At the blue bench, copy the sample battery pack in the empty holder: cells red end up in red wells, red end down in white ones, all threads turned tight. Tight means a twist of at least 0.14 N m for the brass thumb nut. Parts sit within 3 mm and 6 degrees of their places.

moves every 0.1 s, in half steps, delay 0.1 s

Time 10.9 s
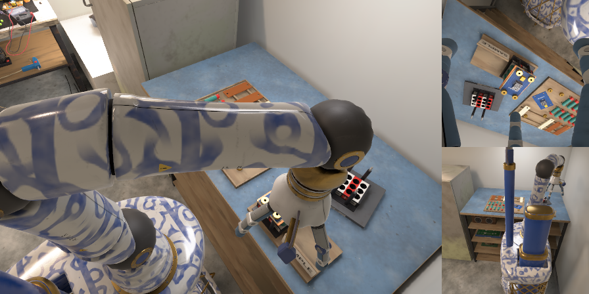C552 R531618298501600501440500580142t500418647i571541647m429541647e451549284

hold
R495504511t500506500i495497500m505497500
R485512530t500512500i490494500m510494500
R473522554t500511500i490494500m510494500
R463530576500502500500t500509499i491495499m509495499
R457534587t500506500i491495500m509495500
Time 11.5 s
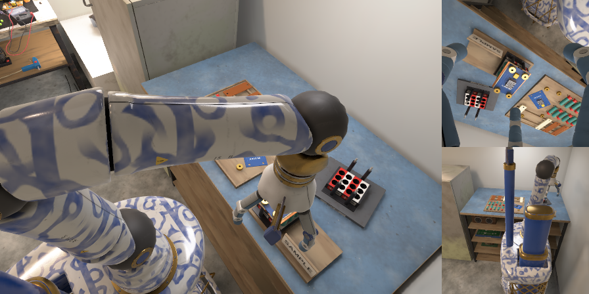C552 R528621304501600500440500580126t500429647i561535647m439535647e449549283

R455536590t500505500i490495500m510495500
R453536591t500506500i490494500m510494500
R453536594501502501500t500507500i490494500m510494500
R453538594t500508500i490494500m510494500
R455538593503502500500t500508500i490494500m510494500
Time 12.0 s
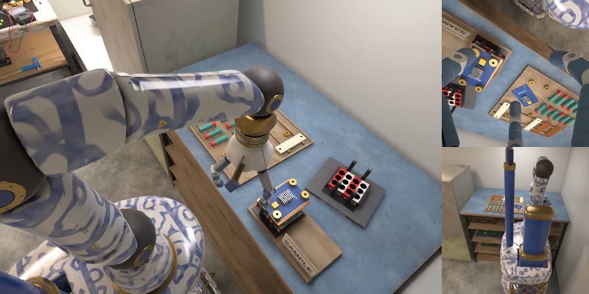C552 R516631329500600500441501581097t500439647i547527647m453527647e450549285

R455536593t500508500i490494500m510494500
R453536591501502501500t500508500i490494500m510494500
R455538593t500508500i489494500m511494500
R453538594t500511500i489494500m511494500
R453536594503502500500t500512500i489494500m511494500
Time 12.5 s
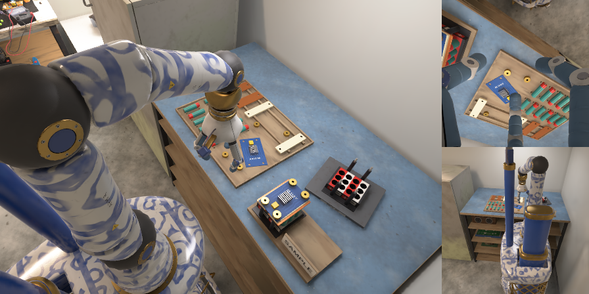C552 R503641354500600499443501582065t500452647i532518647m468518647e456548296

R456536594t500512500i495497500m505497500
R456538594t500512500i495497500m505497500
R453538594t500513500
R453536594503502500500t500503499i494497498m506496498
R455536593t500511495i483490492m517490492
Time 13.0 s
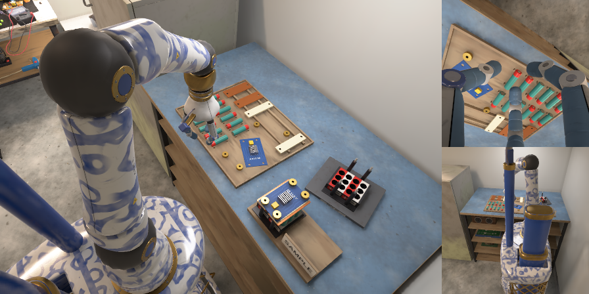C552 R490653383500600499444501583034t500473647i521512647m479512647e463550315

R455538595t500502500i499499500m501499500
R456538594501502501500t500509498i492495497m508496497
R462532580t500497502i508505503m492505503
R471524561t500499501
R484514537t500497502
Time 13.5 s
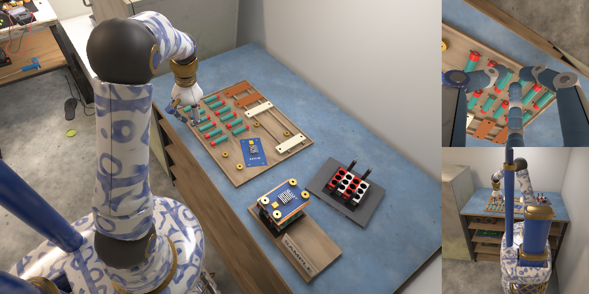C552 R479662404500600498445502583017t500480645i512507644m488507644e467558336

hold
R500500503
Ri501500501m499500501
hold
hold
R500496500
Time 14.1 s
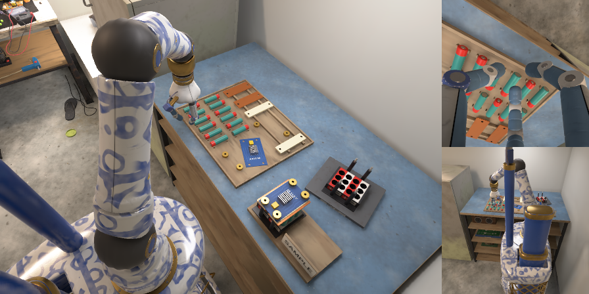C552 R477663409500600499445500583030t500477647i520511647m480511647e467560340

R500488500e493488499
R500472500e494470500
R500458500e499458499
R501452499e500456497
R500450500e499456496
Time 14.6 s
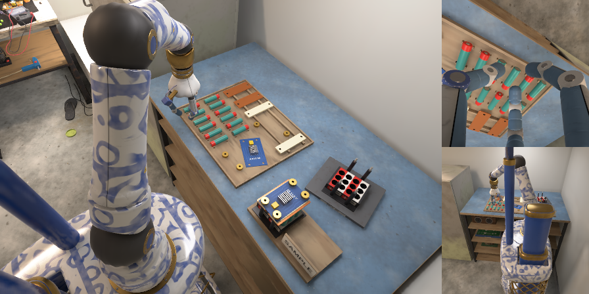C552 R477658409500600500445500583030t500477647i520511647m480511647e466554340

R500458500e499458499
R500474500e501464504
R500490500
hold
hold
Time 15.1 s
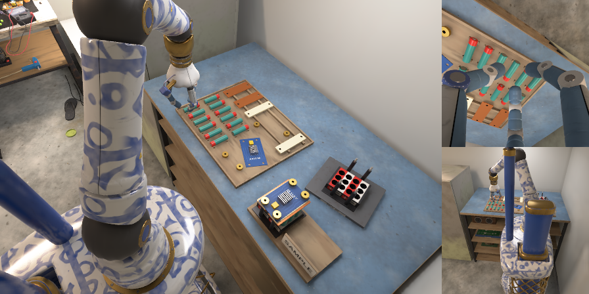C552 R477649409500600499445500583030t500477647i520511647m480511647e466545340

hold
hold
B501501500
B508508500
B519518500
R502502507500500500500 B527526500
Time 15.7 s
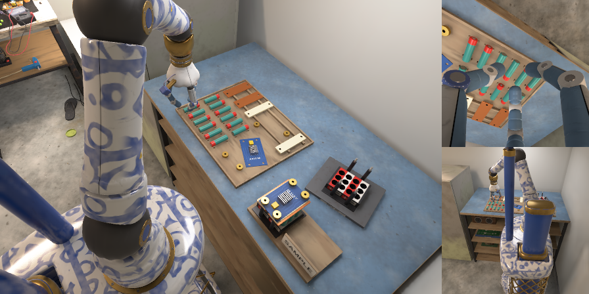C552 R477648410500600500445500583030t500477647i520511647m480511647e466545342

B530529500
B528528500
B522522500
B513512500
hold
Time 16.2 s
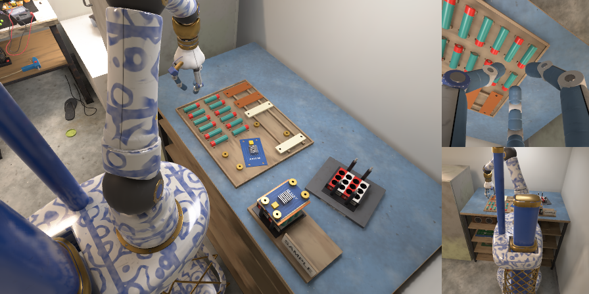C552 R480649430500600500445500583030t500477647i520511647m480511647e469545361

hold
hold
hold
hold
hold
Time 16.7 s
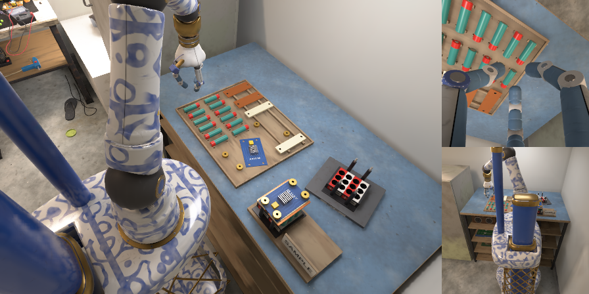C552 R480649433500600500445500583030t500477647i520511647m480511647e469545363

hold
R500528500
R499558499
R500578500
R499586499
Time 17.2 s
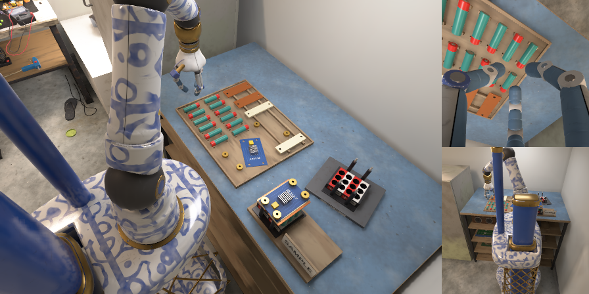C552 R480655432500600500445500583030t500477647i520511647m480511647e470547366

R499580499
R499564499
R499536499
R501512499
R501500499
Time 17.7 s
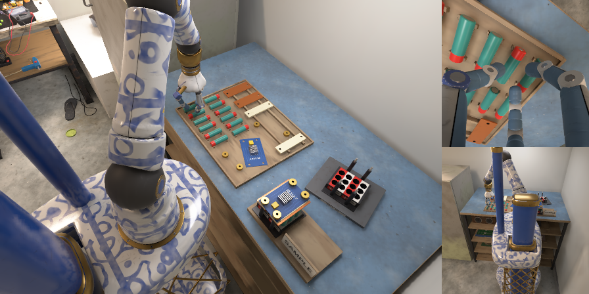C552 R480673432500600499445500584030t500477647i520511647m480511647e472554375

hold
hold
hold
R503518503
R506534506500502500500
R504538504
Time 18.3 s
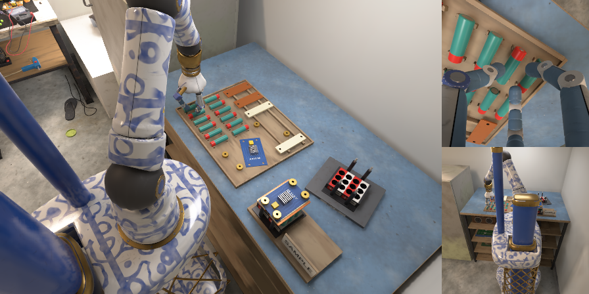C552 R480675432500600500445500583030t500477647i520511647m480511647e472555375

R501530501
R500516500
R499506501
hold
Ri498500500m502500500
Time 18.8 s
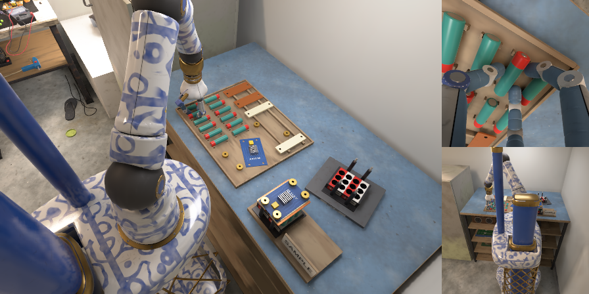C552 R481681433500600500446500584029t500476647i519510646m481510646e473558379

Ri496498500m504499500
hold
Ri496498500m504498500
Ri496498500m504498500
Ri496498500m504498500
Ri496498500m499500500
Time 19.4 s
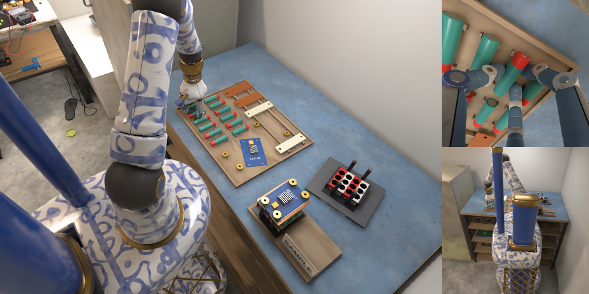C552 R481681433500600500446500584022t500476647i514508647m486508647e473558379

Ri495497500m499500500
hold
R501502499i495497500
Ri494496499
R503502500500500500500i494496499
Rt500504499i496497498m503498499
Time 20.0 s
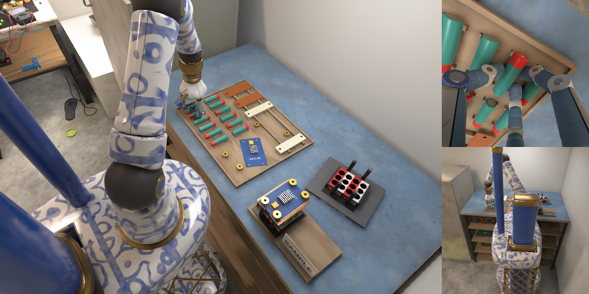C552 R481681433500600500446500584020t500475647i510507648m486508647e473558379

Ri498498498
hold
Ri499497498
hold
hold
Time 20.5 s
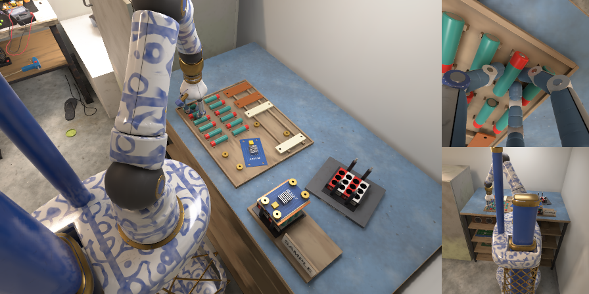C552 R481681433500600500446500584017t500476647i509507647m488507646e473558379

R500468500
R497436500
R489436500496500507500
R480454500492500514500
R477472503485500521500
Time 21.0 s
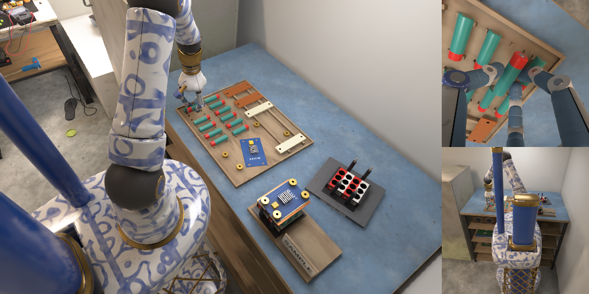C552 R480671433498600499446500584017t500476647i509507646m488507646e473554374

R476484502481500529500
R473496502479500533500
R469500503478500534500
R468500505478500534500
R467502502479500533500
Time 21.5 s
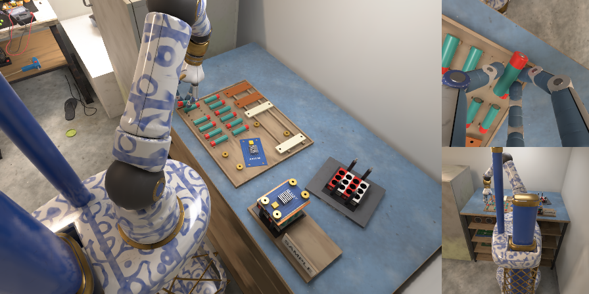C552 R473667433476596485446500584017t500476647i509507646m488507646e481560379

R467502502479500533500
R467502502479500533500
R469504503478500531500
R470506502478500531500
R473512502479500533500
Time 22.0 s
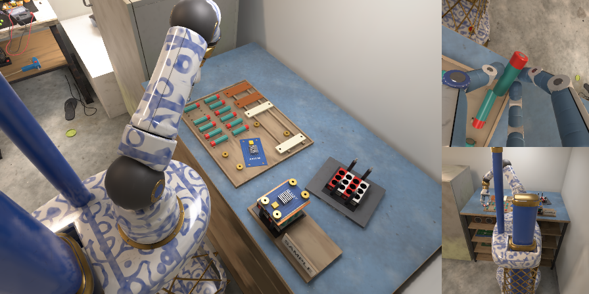C552 R463667433449580467445500584017t500476647i509507646m488507646e488574387

R479518502482502530500
R483534500489502517500
R484544499496500507500
R489530500
R496510499i498498499
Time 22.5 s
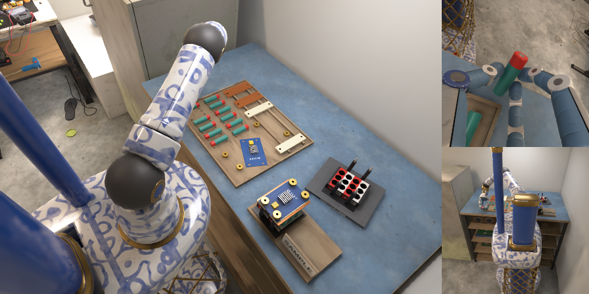C552 R456673434433560456446500584017t500476647i509507646m488507646e492591394

hold
hold
R507506507504502493500
R513510513507502490500e487490502
R514508511506502491500e492496503
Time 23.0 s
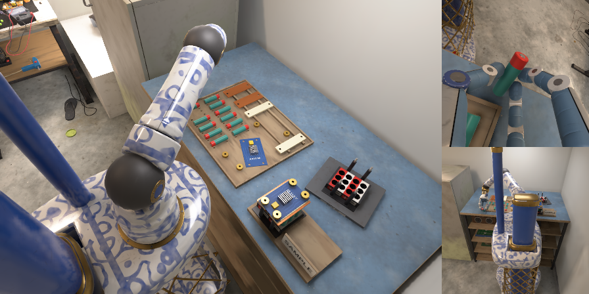C552 R456676434434562457446500584017t500476647i509507646m488507646e491591394

R511504508
R510500507497500500500
R510500507494500503500
R510502510492500503500
R510500510492500503500
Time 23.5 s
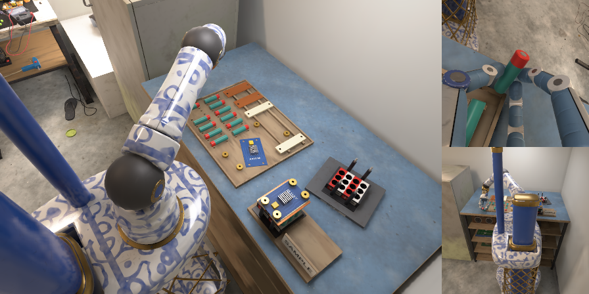C552 R459677436435563458446501584017t500476647i508507646m488507646e490593395

R510502510492500503500i498497499
R511504508492500503500t500502499i498498499m501499499
R510504507494500503500
R507502504496500501500t500504500i498499501m502499501
R504500501496500501500t500503501
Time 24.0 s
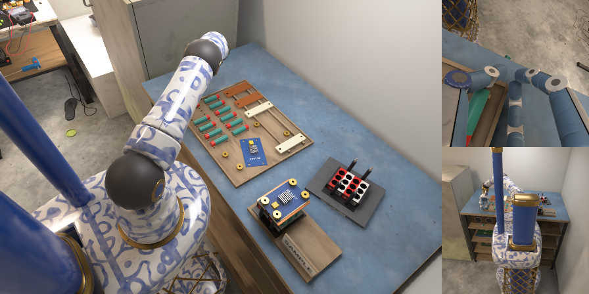C552 R462678439433558453446506584011t500480646i506504645m489506645e490602398

Rt500503501i498498501m502499501
Rt500504500m504498500
Rt500505500m504498500
Rt500505500m505498500
Rt500505500m505497499
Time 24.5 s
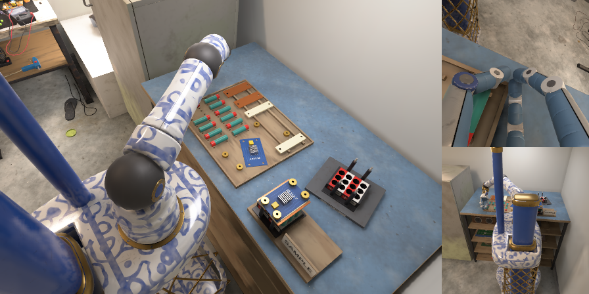C552 R462678439433557452446507584004t500486646i505502647m491505647e490604398

Rt500505500
Rt500505500m504498499
Rt500506500
Rt500504498i494498497m506497497
Rt500504498i494497497
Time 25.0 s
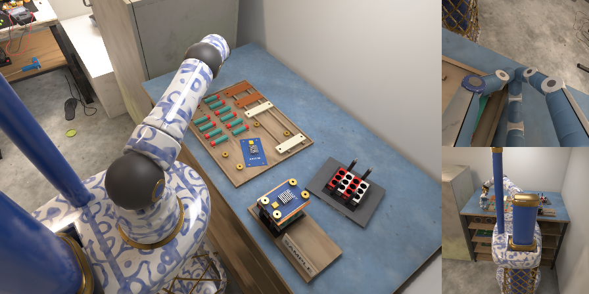C552 R462678439433557452446507584000t500491648i506503648m493504648e490604398

hold
R499492499i495497497
R496464496t500499499i500500498m501500498
R489442492500502497500t500491499i508505499m492505499
R471444481503506489500t500486499i513508499m487507499
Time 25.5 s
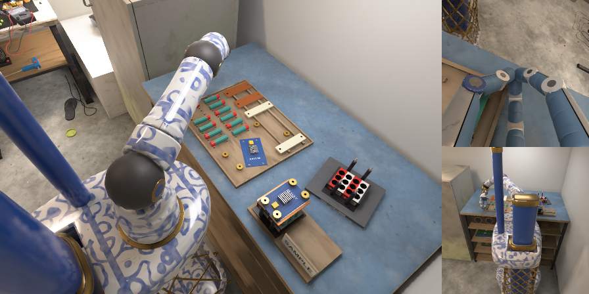C552 R462676439433557452446507584000t500492647i506503648m493504648e490601398

R454460467507510479500m488507500
R440476456510514473500
R431488450509516470500
R427494446509516467500
R426496447509516467500
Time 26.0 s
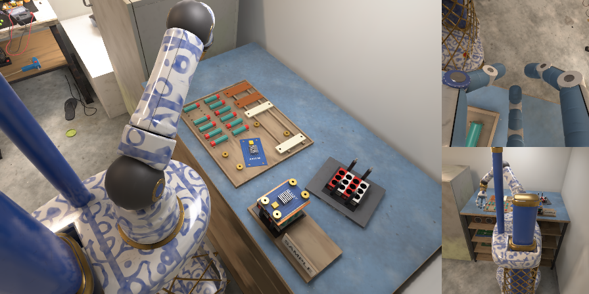C552 R449666430441572463458511590029t500477646i519511646m481511647e484572388

R427494449511516469500
R426494447511516469500
R426496447509516467500
R426496447509516467500
R427496449511516469500
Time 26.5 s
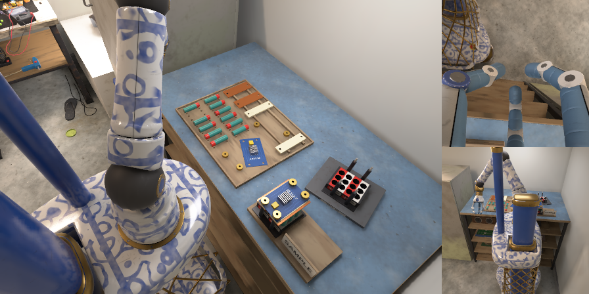C552 R429665416461590478476513596030t500477646i519511646m480511647e465552373

R429496450509516470500
R436496454510514473500
R449496464508512477500
R471498481
R491498494500502497500
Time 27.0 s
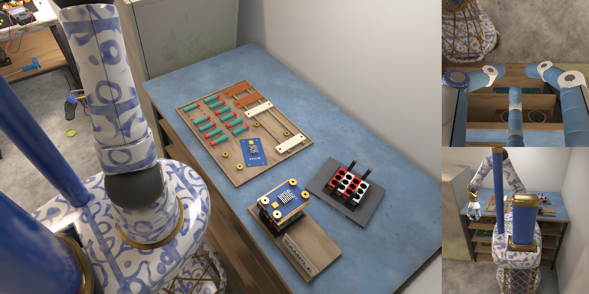C552 R411665404484598490493509599030t500477646i519511646m480511647e448544360

hold
hold
R500500500
B499501500
B497504500
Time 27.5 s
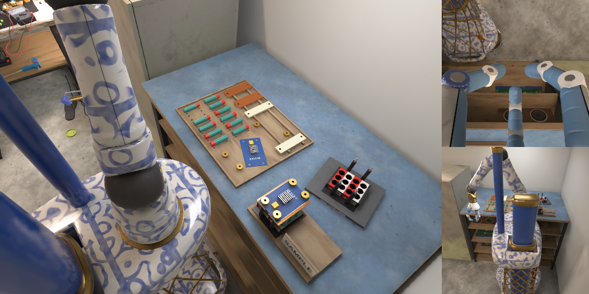C552 R410665404485598491494509599030t500477646i519511646m480511647e447544360

B494507500
B492509500
B490511500
B488514500
B486517500
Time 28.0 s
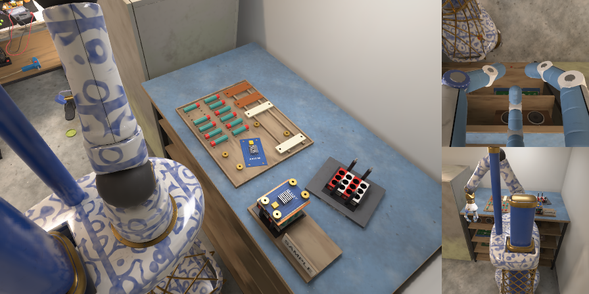C552 R406665405485598491494509599030t500477646i519511646m480511647e442544361

B484518500
B482520500
B480523500
B479525500
B478526501
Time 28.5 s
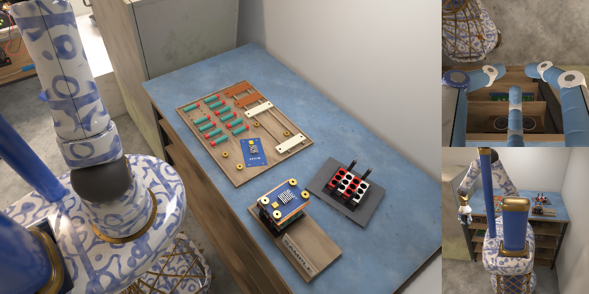C552 R391665408485598491494509599030t500477646i519511646m480511647e428544364

B476527501
B475528500
B474530500
B474531500
B473532500
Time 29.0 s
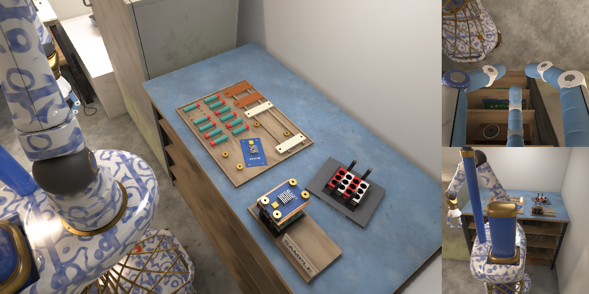C552 R374665411485598491494509599030t500477646i519511646m480511647e408544368

B472532500
B472532500
B472532500
B472533500
B472532501
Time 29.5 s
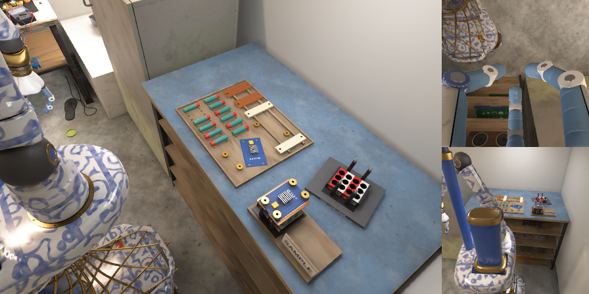C552 R351665416485598491494509599030t500477646i519511646m480511647e386544373

B472531501
B473531500
B475530500
B475529500
B476527500
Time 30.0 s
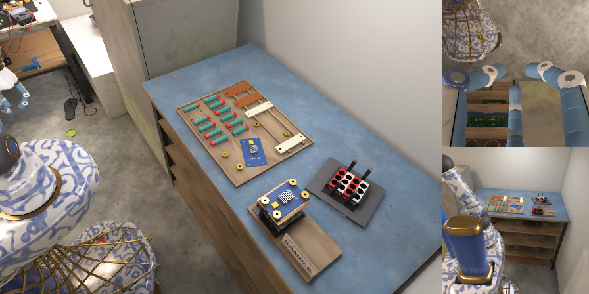C552 R327665421485598490494509599030t500477646i519511646m480511647e364544378

B478526500
B479524500
B480522500
B482520501
B484518501
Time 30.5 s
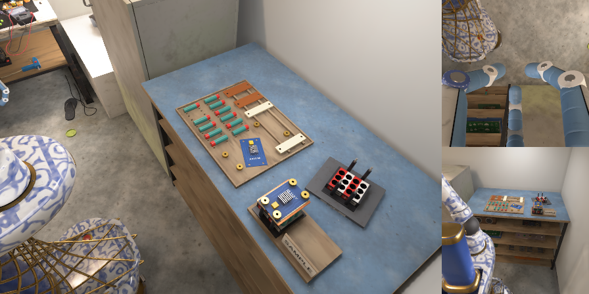C552 R309665425485598490494509599030t500477646i519511646m480511647e346544381

B486516500
B488514500
B491512500
B493509500
B494506500
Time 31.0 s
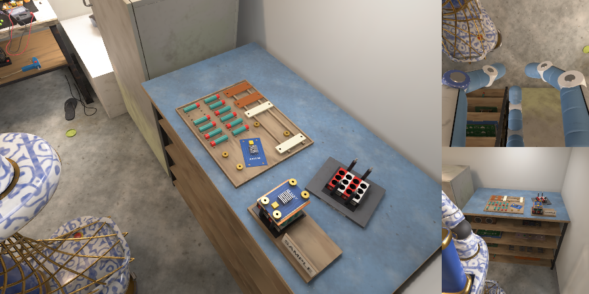C552 R298665427485598490494509599030t500477646i519511646m480511647e335544384

B497503500
hold
hold
hold
hold
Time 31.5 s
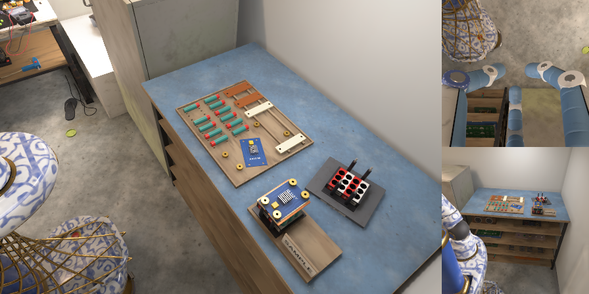C552 R296665428485598490494509599030t500477646i519511646m480511647e333544384

hold
R527504504
R555510509
R578516514501500499500
R592518517
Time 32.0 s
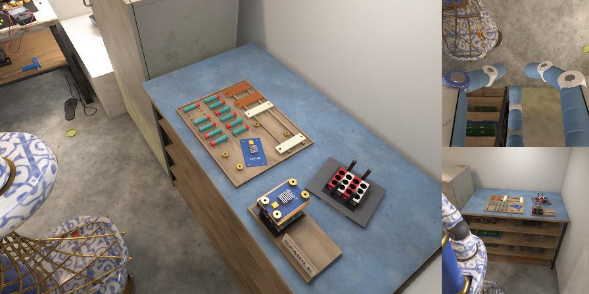C552 R302666428485598491494509599030t500477646i519511646m480511647e335544385

R598518517
R601520517500500497500
R599520518
R598520517503500497500
R599520513503500497500
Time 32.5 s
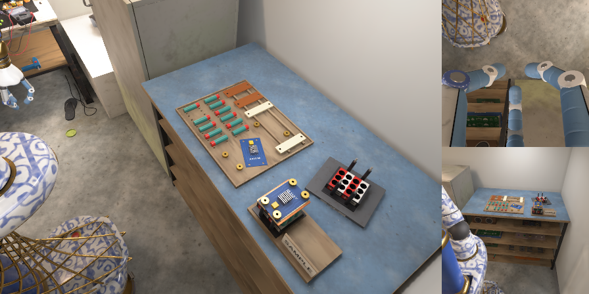C552 R328671433486599491494508599030t500477646i519511646m480511647e345545388

R599522507
R599524501
R599526496501500496500
R597526489
R596526484503500497500
